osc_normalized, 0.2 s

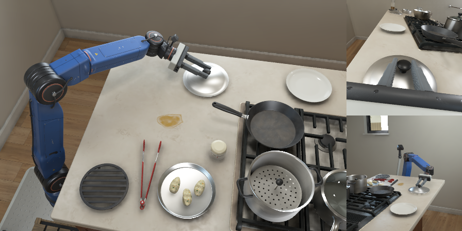R 729 -740 964, -14 -93 -34, -99 15 1, 38. Camera -250 -787 2017, 56 12 -82, 19 -98 -1

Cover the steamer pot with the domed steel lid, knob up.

[-0.012, -0.008, 0.117, 0.000, 0.000, 0.000, 0.98]
